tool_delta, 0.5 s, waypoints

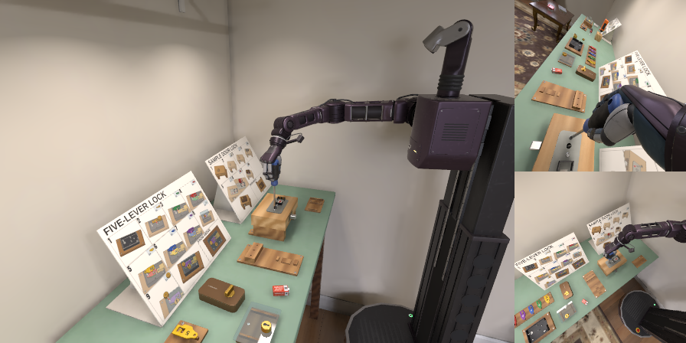R 55 415 994, 8 99 -6, -69 1 -73, 21, tips 12 20 104, 20 53 105, 5 53 105, -8 36 47, -18 35 43. Base. Camera 652, -1 37 93, 100 2 0

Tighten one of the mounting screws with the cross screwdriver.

R500498503489502601485t501518495i498491497m500492497r500499500l501499501 B500500500
